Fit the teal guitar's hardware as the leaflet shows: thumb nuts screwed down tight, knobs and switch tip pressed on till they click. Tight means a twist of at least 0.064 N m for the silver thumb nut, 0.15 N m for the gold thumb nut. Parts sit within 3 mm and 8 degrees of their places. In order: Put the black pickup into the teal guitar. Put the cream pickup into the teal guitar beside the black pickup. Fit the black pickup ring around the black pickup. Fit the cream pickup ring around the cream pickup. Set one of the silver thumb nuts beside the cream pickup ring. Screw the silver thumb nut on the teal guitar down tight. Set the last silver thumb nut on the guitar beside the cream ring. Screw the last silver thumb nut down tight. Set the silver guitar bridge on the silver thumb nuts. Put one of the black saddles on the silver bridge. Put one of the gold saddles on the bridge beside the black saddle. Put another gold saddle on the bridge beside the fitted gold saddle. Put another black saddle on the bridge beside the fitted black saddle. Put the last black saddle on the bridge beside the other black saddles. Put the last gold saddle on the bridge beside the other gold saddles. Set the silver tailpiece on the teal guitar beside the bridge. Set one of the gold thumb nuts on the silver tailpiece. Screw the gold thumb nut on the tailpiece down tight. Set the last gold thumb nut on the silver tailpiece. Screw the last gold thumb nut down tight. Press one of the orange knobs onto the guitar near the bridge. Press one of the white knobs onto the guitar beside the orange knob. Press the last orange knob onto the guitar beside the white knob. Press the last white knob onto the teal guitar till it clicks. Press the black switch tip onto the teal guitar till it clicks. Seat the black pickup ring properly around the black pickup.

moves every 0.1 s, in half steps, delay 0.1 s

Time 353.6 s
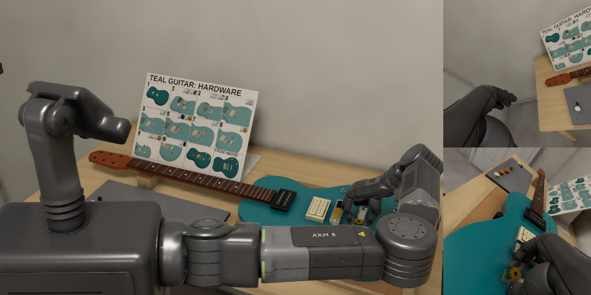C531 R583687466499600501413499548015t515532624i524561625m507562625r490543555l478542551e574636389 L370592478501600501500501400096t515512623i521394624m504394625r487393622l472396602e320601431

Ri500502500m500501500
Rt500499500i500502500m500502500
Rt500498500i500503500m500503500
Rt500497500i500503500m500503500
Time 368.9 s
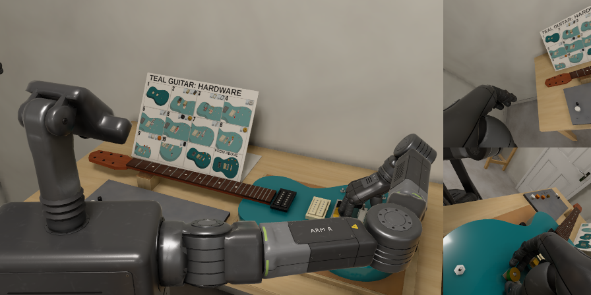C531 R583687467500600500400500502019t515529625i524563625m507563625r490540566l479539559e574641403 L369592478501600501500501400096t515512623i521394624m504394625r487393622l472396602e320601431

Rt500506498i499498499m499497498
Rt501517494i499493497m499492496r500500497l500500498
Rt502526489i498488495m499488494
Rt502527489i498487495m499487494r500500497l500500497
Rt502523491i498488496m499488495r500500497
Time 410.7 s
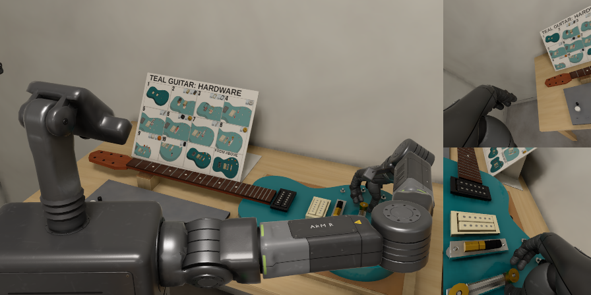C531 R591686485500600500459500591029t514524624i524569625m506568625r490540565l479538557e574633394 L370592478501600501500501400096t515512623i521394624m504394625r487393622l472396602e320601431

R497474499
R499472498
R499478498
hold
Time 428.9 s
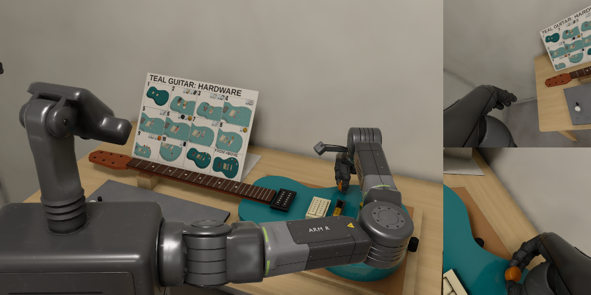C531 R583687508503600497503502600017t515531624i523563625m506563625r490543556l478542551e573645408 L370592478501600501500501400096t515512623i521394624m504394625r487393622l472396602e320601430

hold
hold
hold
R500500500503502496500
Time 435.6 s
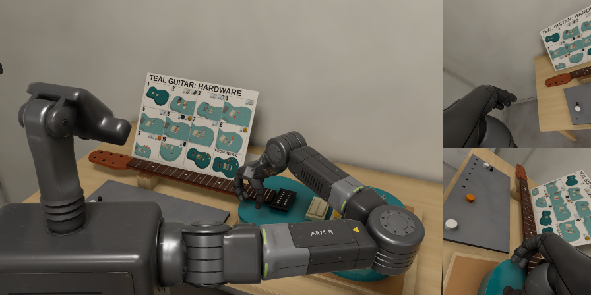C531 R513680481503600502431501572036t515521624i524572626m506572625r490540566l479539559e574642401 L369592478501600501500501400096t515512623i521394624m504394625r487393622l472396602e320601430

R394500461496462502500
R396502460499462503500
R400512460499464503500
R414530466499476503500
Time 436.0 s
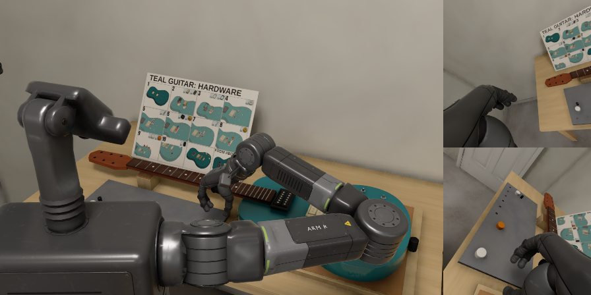C531 R492681473501600500414501551036t515521624i524572626m506572625r490540566l479539559e571647413 L369592478501600501500501400096t515512623i521394624m504394625r487393622l472396602e320600430

R437552475498488501500
R464564486
R486560494
R496550497
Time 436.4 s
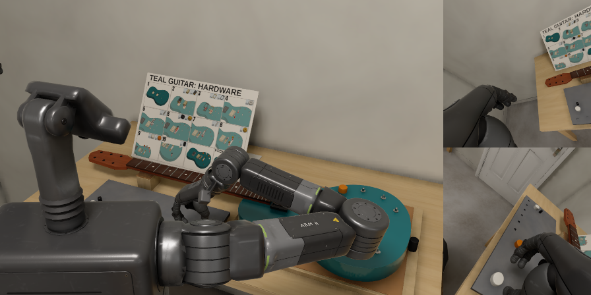C531 R478688468501600500409501541036t515521624i524572626m506572625r490540566l479539559e567654422 L369592478501600501500501400096t515512623i521394624m504394625r487393622l472396602e320600430

R499536498
R500520500
hold
hold
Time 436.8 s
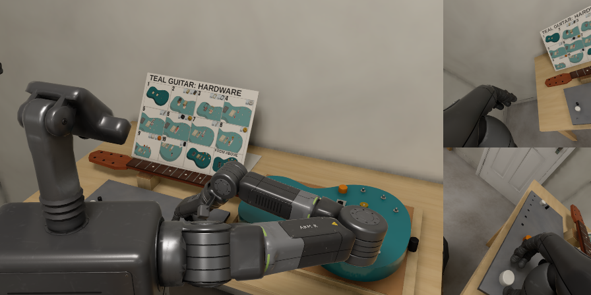C531 R477698467500600500409501541036t515521624i524572626m506572625r490540566l479539559e567657421 L369592478501600501500501400096t515512623i521394624m504394625r487393622l472396602e320600430

hold
hold
hold
R502498499
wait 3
R500502500
R500506500
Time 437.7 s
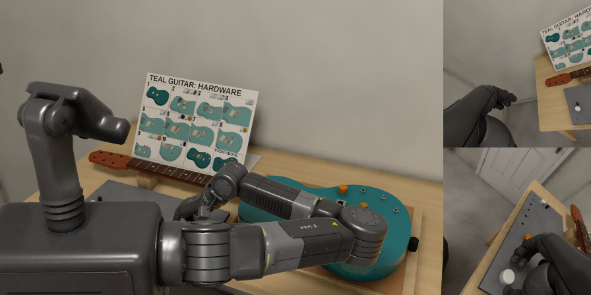C531 R478698467500600500409500541036t515521624i524572626m506572625r490540566l479539559e567657421 L369592478501600501500501400096t515512623i521394624m504394625r487393622l472396602e320600430

R499512498501498502500
R499518498
R502518499500500500500
R500514500
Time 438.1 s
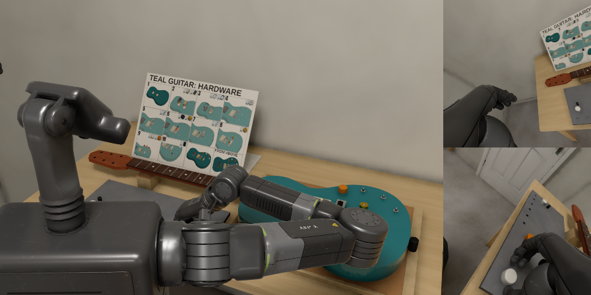C531 R478701467500600500408500540036t515521624i524572626m506572625r490540566l479539559e567657420 L369592478501600501500501400096t515512623i521394624m504394625r487393622l472396602e320600430

hold
R499502498
hold
Rt500506500i500494500m500495501
Rt500511500i500488500m500490501
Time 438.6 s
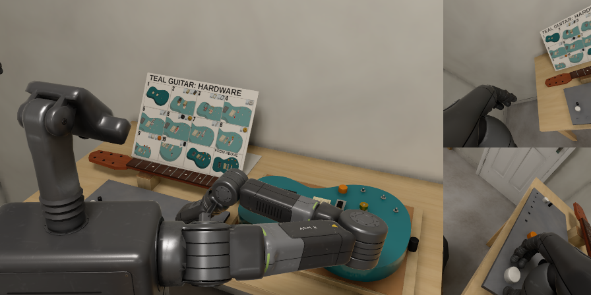C531 R478703467500600500409500541036t515521624i524572626m506572625r490540566l479539559e567658420 L369592478501600501500501400096t515512623i521394624m504394625r487393622l472396602e320600430

Rt500512500i500487500m500488500
Rt500510500i499494500m500494500
Rt500501499i499498499m500498499
Rt501506497i499496498m500497498r500500499
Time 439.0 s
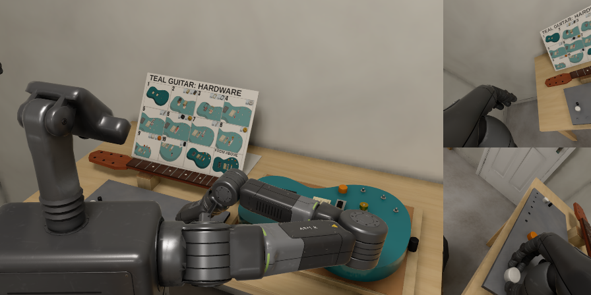C531 R478703467500600500409500541019t515529625i525562626m507563626r490540566l479539559e567658420 L369592478501600501500501400096t515512623i521394624m504394625r487393622l472396602e320600430

Rt501512496i499493498m499494497r500500497l500500498
Rt502516495i499492497m499493497l501500497
Rt501515496i499493498r500500497
Ri498492498r500500497l501501497
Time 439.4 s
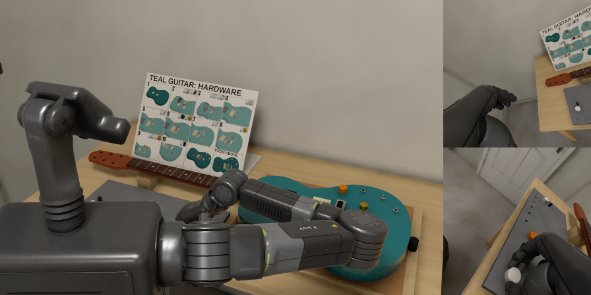C531 R478703467500600500409500541018t515529624i524562626m506562625r490540564l479539558e567658420 L369592478501600501500501400096t515512623i521394624m504394625r487393622l472396602e320600430

R500496500r500500497
R500492500r500500497l500500498
R500486500r500500497l500500498
R499482498
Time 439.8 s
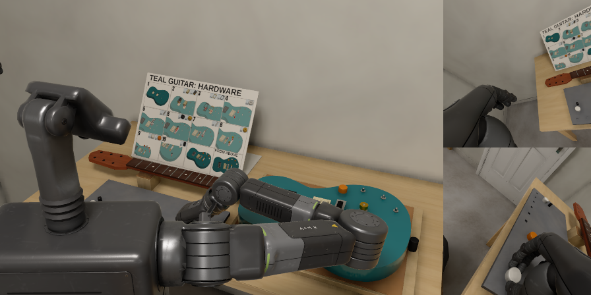C531 R478702467500600500409500541017t515530624i524562626m506562625r490540560l479540555e567658420 L369592478501600501500501400096t515512623i521394624m504394625r487393622l472396602e320600430

R500478500
R500474500t502514496i499492497r500501498l500501498
R499478498
R499488498
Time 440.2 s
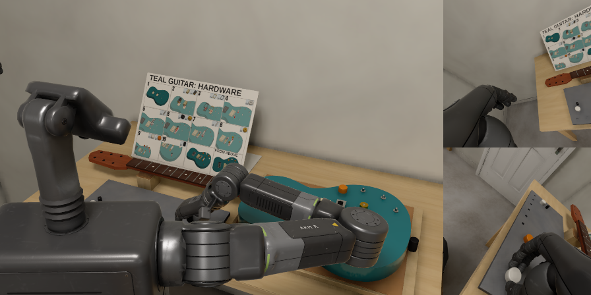C531 R478699467500600500409500541017t514530624i524562626m506562625r491540558l479540553e567657420 L369592478501600501500501400096t515512623i521394624m504394625r487393622l472396602e320600430

Rr499501499l500501499
R500498500
hold
R500494500r500502499l500501500
R500474500
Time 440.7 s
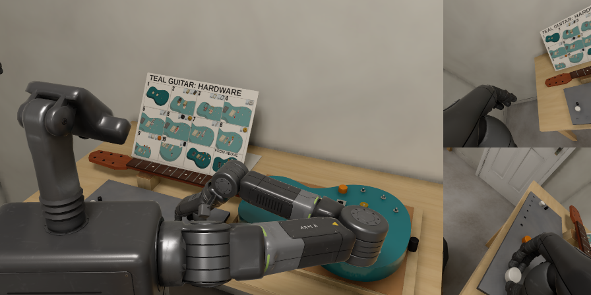C531 R478697467500600500409500541017t515529624i524561625m506562625r490541556l478541551e567656421 L369592478501600501500501400096t515512623i521394624m504394625r487393622l472396602e320600430

R503450501e502478508
R518430505500510500500
R537420511500520500500
R566438521498528501500
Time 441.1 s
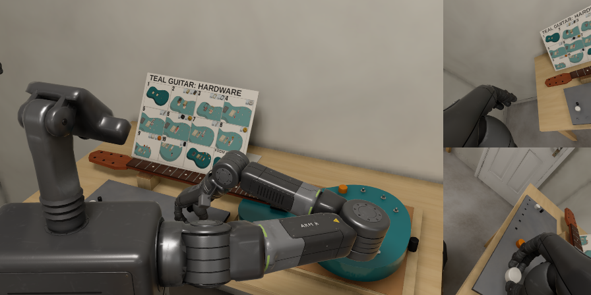C531 R478690468500600500409500541017t515529624i524561625m506562625r490543556l478542551e568653421 L369592478501600501500501400096t515512623i521394624m504394625r487393622l472396602e320601430

R590464529498532501500
R607486537498534501500
R610494538498534501500
R610498538496534502500
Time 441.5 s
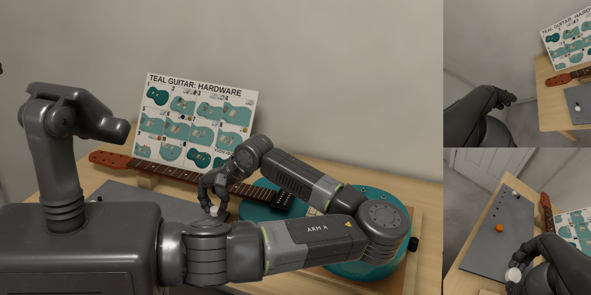C531 R493680473499600500419500559017t515529624i524561625m506562625r490543556l478542551e572645409 L369592478501600501500501400096t515512623i521394624m504394625r487393622l472396602e320600430

R607498537498534501500
R607500537497534499500
R607498537499534498500
R610498538500536500500
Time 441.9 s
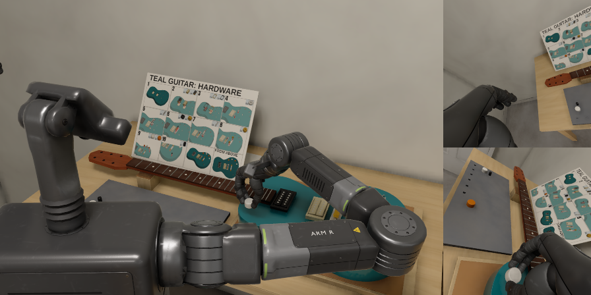C531 R518680481498600498438500578017t515529624i524561625m506562625r490543556l478542551e574640398 L369592478501600501500501400096t515512623i521394624m504394625r487393622l472396602e320601430

R610498538500536500500
R608498538497534499500
R608498538497534499500
R608498538498534501500
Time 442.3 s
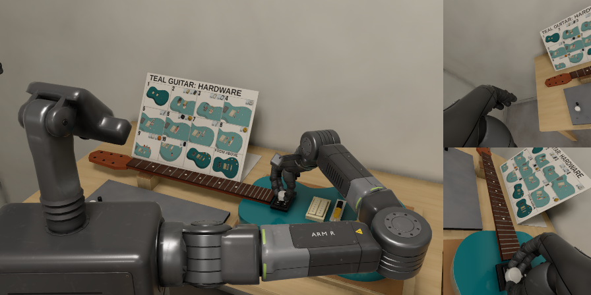C531 R537680488497600498456501590017t515529624i524561625m506562625r490543556l478542551e574638395 L369592478501600501500501400096t515512623i521394624m504394625r487393622l472396602e320601430

R607498537500536500500
R607498537499536498500m500495499
R607498537497534499500
R608498538498534501500
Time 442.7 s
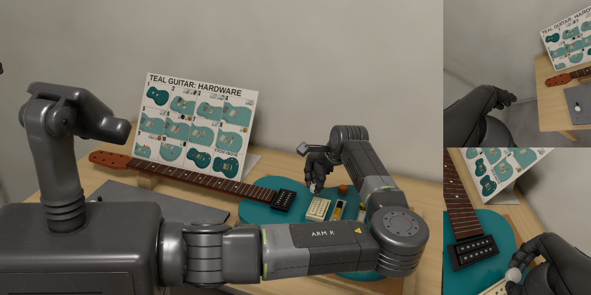C531 R562680496495600497482502598017t515530624i524561625m506562625r490543556l478542551e574639398 L369592478501600501500501400096t515512623i521394624m504394625r487393622l472396602e320601430

R605498538500532500500
R600498536499522498500e491516549
R592498533
R574504528
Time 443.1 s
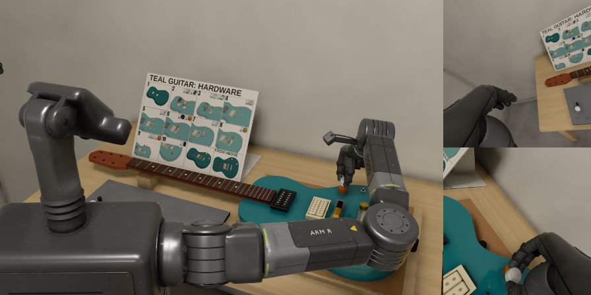C531 R584680504493600497503503600017t515530624i524561625m506562626r490543556l478542551e573644407 L370592478501600501500501400096t515512623i521394624m504394625r487393622l472396602e320600430

R557514521
R533522513
R514524506
R503516501t501512497i499493498
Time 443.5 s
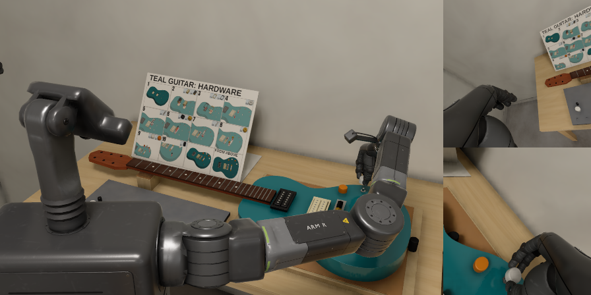C531 R597682508493600496503504600017t515530624i524561625m506562626r490543556l478542551e570646416 L370592478501600501500501400096t515512623i521394624m504394625r487393622l472396602e320601430

Rt501510497i499494498m501496498
hold
hold
Rt501510498
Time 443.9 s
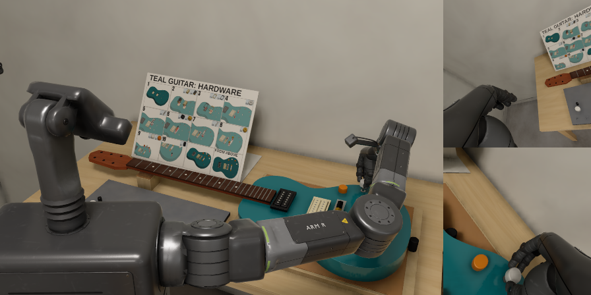C531 R598685509494600497503504600017t515529624i524561625m506562626r490543556l478542551e570647417 L369592478501600501500501400096t515512623i521394624m504394625r487393622l472396602e320601430

hold
R496496497
hold
hold
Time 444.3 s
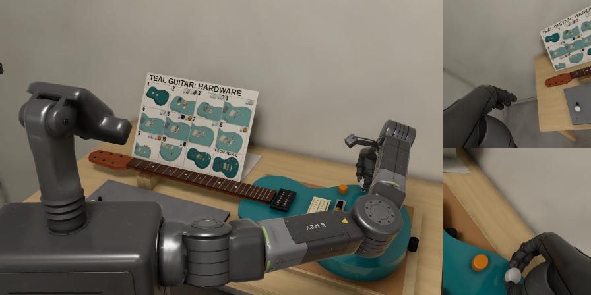C531 R597685509494600497503504600018t514529624i524561625m507562625r490543556l478542551e570647417 L369592478501600501500501400096t515512623i521394624m504394625r487393622l472396602e320601430

hold
R499500498498500501500
R499504498496500500500
R497506499
R498506501
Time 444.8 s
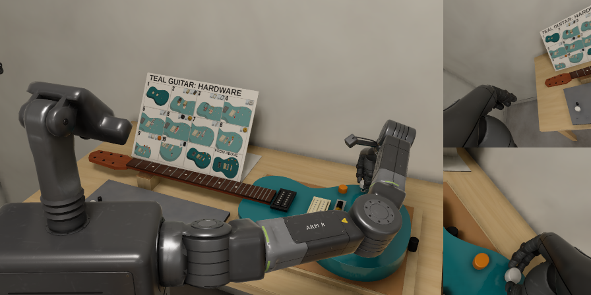C531 R598686508494600495503505600018t514529624i524561625m507562625r490543556l478542551e570647417 L370592478501600501500501400096t515512623i521394624m504394625r487393622l472396602e320601430

R497508499
R497508499
hold
Rt502511497i499495499
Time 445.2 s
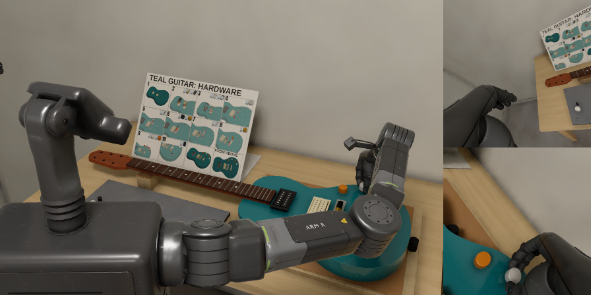C531 R598688509494600495503506600018t514529624i524561625m507562625r490543556l478542551e570648417 L370592478501600501500501400096t515512623i521394624m504394625r487393622l472396602e320600430

hold
hold
R499502498t502512497i498493498
R499506498
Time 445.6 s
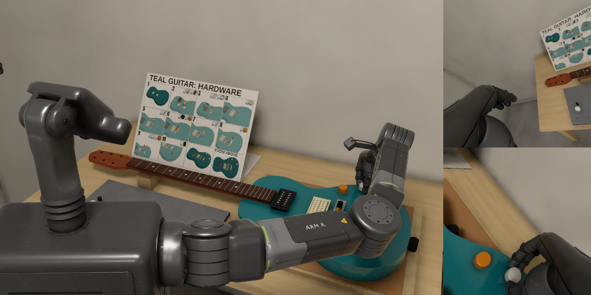C531 R597688509494600495503506600018t515529624i524562626m507563625r490543556l478542551e570648417 L369592478501600501500501400096t515512623i521394624m504394625r487393622l472396602e320601430

R499508498
R497506499
R497504499
R497502499t501514496i499492497m499494498
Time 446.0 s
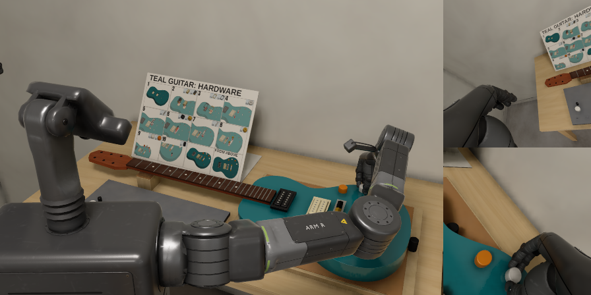C531 R597690509494600495503505600017t515529624i524561626m507562625r490543556l478542551e570648417 L369592478501600501500501400096t515512623i521394624m504394625r487393622l472396602e320600430

R497496499t502516495
R497492499t502518494i498491497m499493497
R499490498t502515496i498493498m500494498
Rt501512497i498494498m500495498
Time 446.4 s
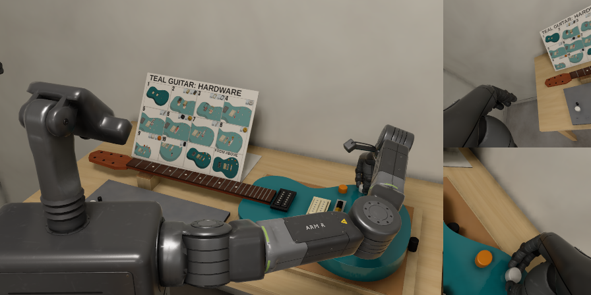C531 R597690509494600494503506600017t515530624i524561625m506562625r490543556l478542551e570648417 L370592478501600501500501400096t515512623i521394624m504394625r487393622l472396602e320601430

Rt502513496i498492498m500494498
Rt502515495i498491497m500493497
Rt502517495
Rt501509498i499495499m500496499
Rt500499500i500501500m499500500
Rt500499500m500501500
Rt500498500i500502500m500502500
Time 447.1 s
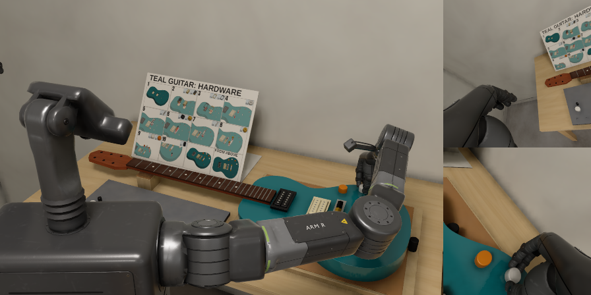C531 R597689509494600495503506600019t515529624i524562626m506563626r490543556l478542551e570648417 L370592478501600501500501400096t515512623i521394624m504394625r487393622l472396602e320601430

R497496499t500498500i500502500m500502500
Rt500497500i500503500m500503500
Rt500493500i500508499m500507499r500498504l501498502
Rt500495500l500499503
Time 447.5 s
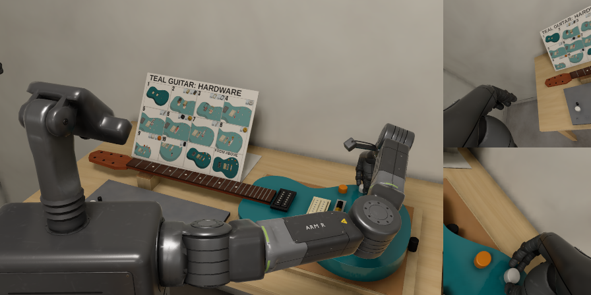C531 R597689509494600495503505600024t515526624i524565626m506566626r490543556l478542551e570648417 L369592478501600501500501400096t515512623i521394624m504394625r487393622l472396602e320601430

Rt500497500r500498507l501498506
Rl500499504
R497496499r500500504
R499492498r500500502l500500502
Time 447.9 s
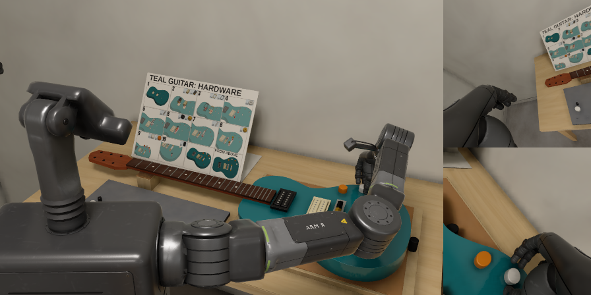C531 R597689509494600495503506600035t515522624i524572625m506572625r490540562l479540556e570648417 L370592478501600501500501400096t515512623i521394624m504394625r487393622l472396602e320600430

R499486498r500500502
R497478499r500500502
R497474499l500500501
R497470499
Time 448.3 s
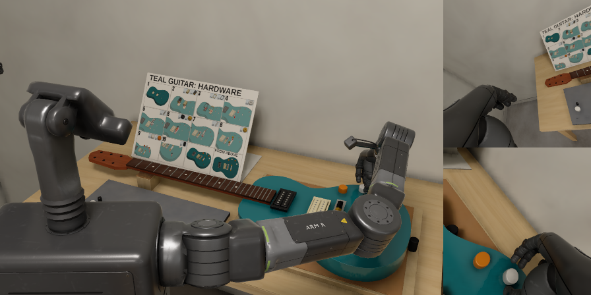C531 R598687509494600495503506600035t515521624i524572625m506572625r490540565l478540558e570647417 L370592478501600501500501400096t515512623i521394624m504394625r487393622l472396602e320601430

R499476498
Rl501499501
hold
hold
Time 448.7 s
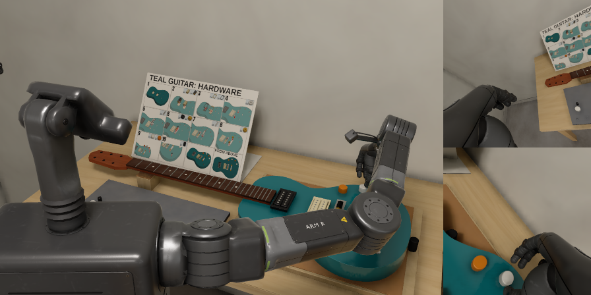C531 R598683509494600495503506600035t515521624i524572625m506572625r490541566l478540559e570646418 L369592478501600501500501400096t515512623i521394624m504394625r487393622l472396602e320600430

R479488494
R460478491
R433478486500498500500
R412488483502496499500
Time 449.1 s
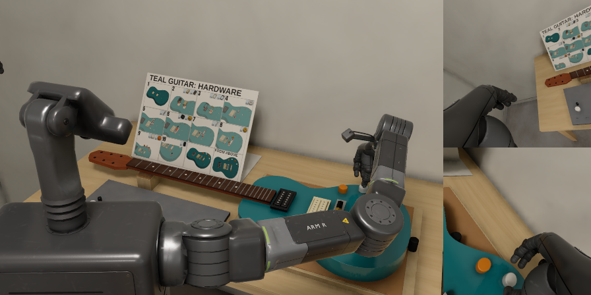C531 R594682508494600495503506600035t515521624i524572625m506572625r490540566l479539560e571646416 L370592478501600501500501400096t515512623i521394624m504394625r487393622l472396602e320600430

R395496480502494499500
R389498478502494499500
R388498477500494500500
R389498478500494500500
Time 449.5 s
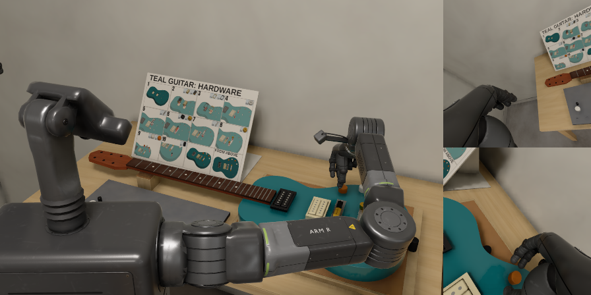C531 R578680505496600495501505600035t515521624i524572625m506572625r490540566l479539560e573644406 L369592478501600501500501400096t515512623i521394624m504394625r487393622l472396602e320600430

R387496479501494502500
R387496479503492501500
R389498478502492499500
R389498478502492499500
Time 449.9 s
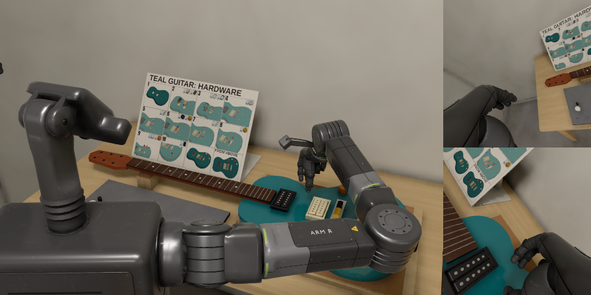C531 R555680501496600496496504600035t515521624i524572625m506572625r490540566l479539560e574642403 L369592478501600501500501400096t515512623i521394624m504394625r487393622l472396602e320600430

R387498479500494500500
R386498480500494500500e496510529
R390498480502492499500
R390498480502492499500
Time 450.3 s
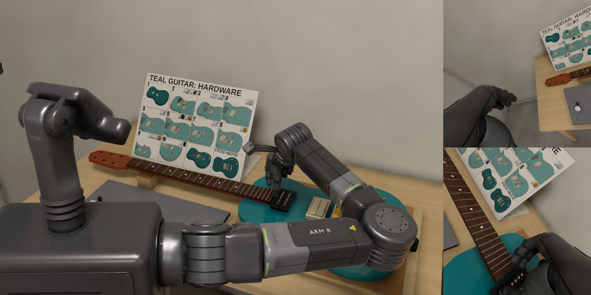C531 R530680496497600497491503600035t515521624i524572625m506572625r490540566l479539560e573644407 L369592478501600501500501400096t515512623i521394624m504394625r487393622l472396602e320600430

R389500478500492500500
R387498479500492500500
R387498479502494499500
R390498480501494497500
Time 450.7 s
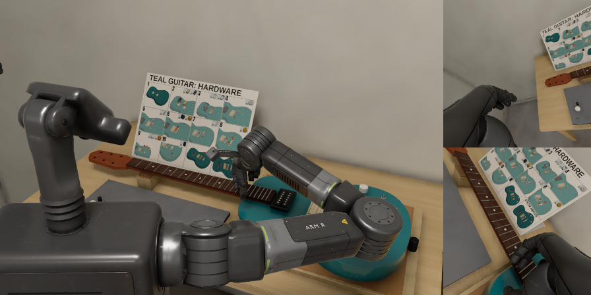C531 R507680492498600498486502599035t515521624i524572625m506572625r490540566l479539560e570648418 L369592478501600501500501400096t515512623i521394624m504394625r487393622l472396602e320600430

R389498478501492497500e454522587
R389498478502492499500e444518590
R389498478502494499500e434518592
R389500478502494499500e423520593
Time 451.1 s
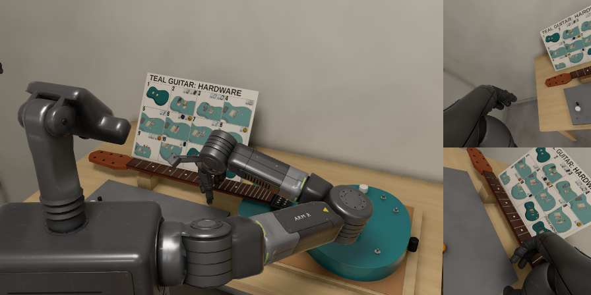C531 R485680488499600499481501598035t515521624i524572625m506572625r490540566l479539560e561653435 L369592478501600501500501400096t515512623i521394624m504394625r487393622l472396602e320600430

R390502480502494499500e414518589
R396512479500494500500e413518576
R416534483e428526553
R439554485e449534527
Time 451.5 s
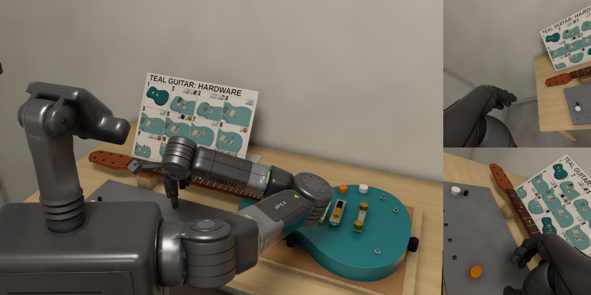C531 R463681485500600500477500597035t515521624i524572625m506572625r490540566l479539560e544657453 L369592478501600501500501400096t515512623i521394624m504394625r487393622l472396602e320600430

R467562492
R487558495
R498550496
R503536496
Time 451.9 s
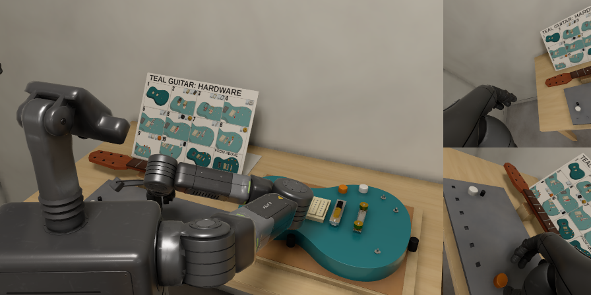C531 R454693483500600500477500597035t515521624i524572625m506572625r490540566l479539560e537664456 L369592478501600501500501400096t515512623i521394624m504394625r487393622l472396602e320600430

R502518499
hold
R502498499
hold
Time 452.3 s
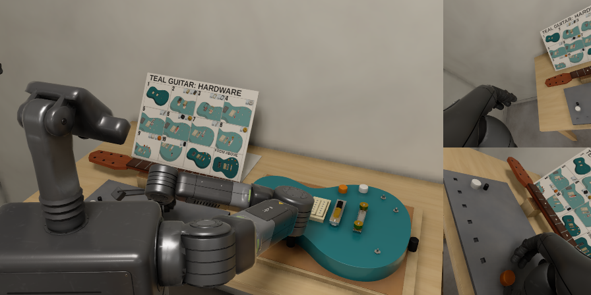C531 R454698483500600500477500597035t515521624i524572625m506572625r490540566l479539560e537667454 L369592478501600501500501400096t515512623i521394624m504394625r487393622l472396602e320600430

hold
hold
hold
R504500498
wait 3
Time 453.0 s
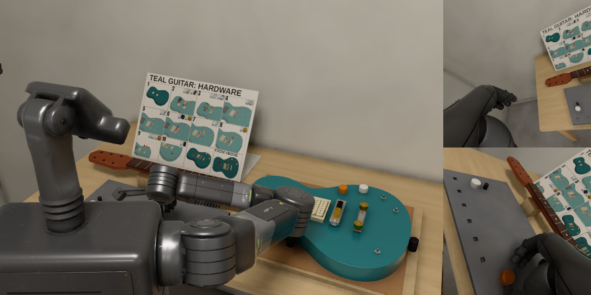C531 R454698483500600500477500597035t515521624i524572625m506572625r490540566l479539560e538667454 L369592478501600501500501400096t515512623i521394624m504394625r487393622l472396602e320600430

R502500499502500499500
R502504499
R501512497
R501516497
R502516499
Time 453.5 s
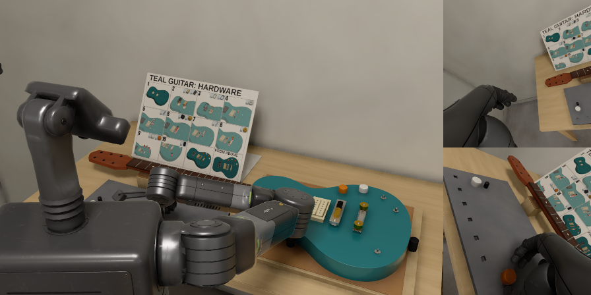C531 R454700483500600500477500597035t515521624i524572625m506572625r490540566l479539560e538668453 L369592478501600501500501400096t515512623i521394624m504394625r487393622l472396602e320600430

R502512499
R501508497
hold
hold
